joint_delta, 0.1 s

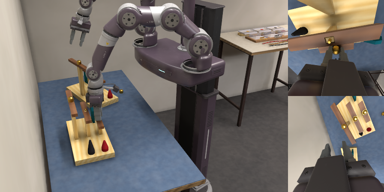R joints 35 -4 25 118 0 21 75, 353 -398 363, 28 -20 -94, -89 31 -33, 40. L joints -31 47 28 77 0 27 -4, 431 -38 125, 0 0 -100, -58 -81 0, 24. Torso joints 816. Base. Camera 906 1009 845, -50 -72 -48, -82 58 -1

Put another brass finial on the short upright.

L500499501500500498199490 B500500500
